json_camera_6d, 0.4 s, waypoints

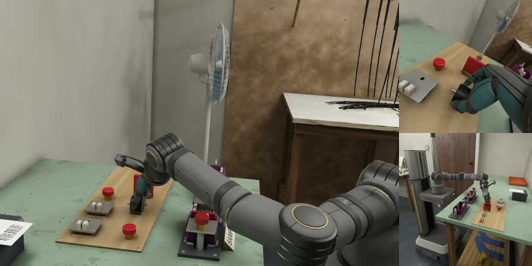R -148 161 984, -44 85 31, 12 -29 95, 20, tips 13 16 104, 13 61 105, 5 37 59. Base. Camera 485, 6 -95 -30
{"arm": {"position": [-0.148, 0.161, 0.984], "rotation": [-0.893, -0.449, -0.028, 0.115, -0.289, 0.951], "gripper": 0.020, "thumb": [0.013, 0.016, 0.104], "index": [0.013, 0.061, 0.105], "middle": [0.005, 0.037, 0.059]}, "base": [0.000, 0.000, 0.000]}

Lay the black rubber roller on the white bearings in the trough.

{"arm": {"position": [-0.143, 0.125, 0.976], "rotation": [-0.893, -0.449, -0.029, 0.115, -0.289, 0.950], "gripper": 0.005, "thumb": [0.014, 0.033, 0.101], "index": [0.014, 0.045, 0.101], "middle": [0.005, 0.037, 0.055]}, "base": [0.000, 0.000, 0.000]}
